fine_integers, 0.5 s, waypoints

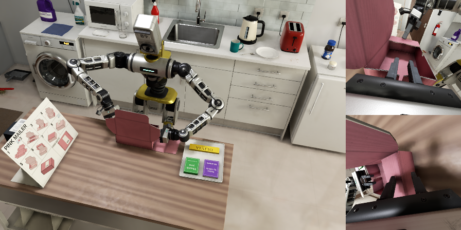R 425 -92 78, 27 54 -80, 2 -83 -56, 42. L 418 110 70, 1 -99 -16, -100 -1 -1, 25. Base. Camera 1682 557 1373, -73 -18 -65, -26 96 3
42463,-9229,7841,-25273,776,-3522,4154,41777,11041,6973,13279,-13319,11441,2481,0,0,0

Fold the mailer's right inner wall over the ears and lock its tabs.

42594,-8165,6460,-28815,228,-4117,4153,41704,11242,5694,13423,-13297,11283,2702,2,-2,0
